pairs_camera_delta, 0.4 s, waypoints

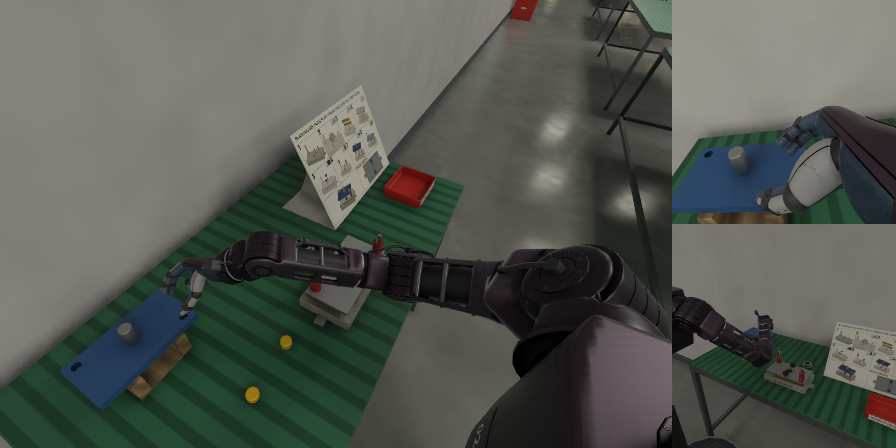R -296 140 607, -58 81 6, -68 -52 51, 46, tips 13 9 105, 19 68 106, 5 68 105, -8 34 56, -18 33 51. Base. Camera 1493, 5 -72 -69

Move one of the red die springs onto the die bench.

position x=+98 y=-28 z=+31 rotation rx=+14.2 ry=+4.2 rz=-13.8 grip=-11 thumb thumb_x=+1 thumb_y=+10 thumb_z=-1 index index_x=+0 index_y=-5 index_z=-1 middle middle_x=+0 middle_y=-5 middle_z=+0 ring ring_x=+0 ring_y=+0 ring_z=+0 little little_x=+0 little_y=+0 little_z=-1 | base forward=+0 left=+0 turn_left=+0.0
